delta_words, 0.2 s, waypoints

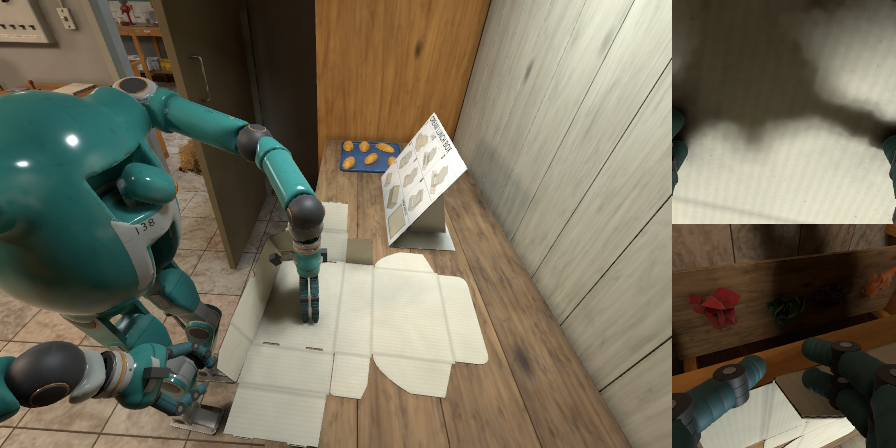R -238 566 255, 44 82 36, -6 -37 93, 24, tips 0 -21 145, 12 20 147, -12 20 147. L -53 584 468, -1 100 -1, -9 1 100, 126, tips 0 77 145, 12 -74 146, -12 -75 146. Base. Camera 599, 1 62 78, 100 -2 0

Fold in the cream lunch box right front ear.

R right 1 up 1 near 1 tipnear 1t500500500i500500500m500500500 L left 1 down 11 away 1 tipleft 1t500497501i500501500m500501500 B500500500
